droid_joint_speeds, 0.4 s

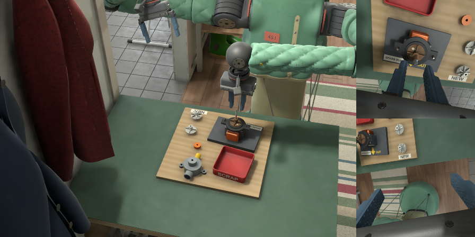R joints 153 90 -112 130 -60 96 -133, 464 -436 1112, 26 32 -91, 7 -95 -31, 110. L joints 110 19 -92 104 109 -89 78, 649 -123 991, 1 0 -100, -12 -99 0, 28. Torso joints 466. Base. Camera 1817 28 2052, -69 -22 -69, -26 97 -5

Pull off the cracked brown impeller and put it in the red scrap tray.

[0.00, 0.00, 0.00, 0.00, 0.00, 0.00, 0.00, 0.00, -0.08, 0.00, -0.04, 0.05, -0.09, 0.06, 0.03, 0.75, 0.000, 0.000, 0.000, 0.000]
